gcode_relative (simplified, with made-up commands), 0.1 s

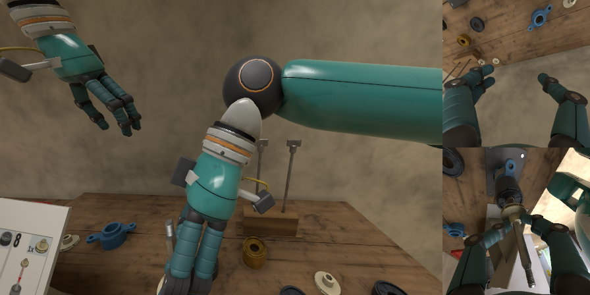R 321 67 183, -30 39 -87, -94 -29 19, 20, tips 0 -15 145, 12 13 144, -12 33 146. L 495 238 332, 35 -15 -93, 37 93 -1, 73, tips 0 46 145, 12 -45 147, -12 -45 147. Base. Head 3 17. Camera 201 5 374, 96 5 -29, 5 -100 0

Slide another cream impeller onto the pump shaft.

T1 G91 G1 X0.0 Y0.0 Z-8.5 A-0.2 B-0.2 C0.0 S5.3
T2 G91 G1 X0.0 Y0.0 Z0.0 A0.0 B0.0 C0.0 S73.7
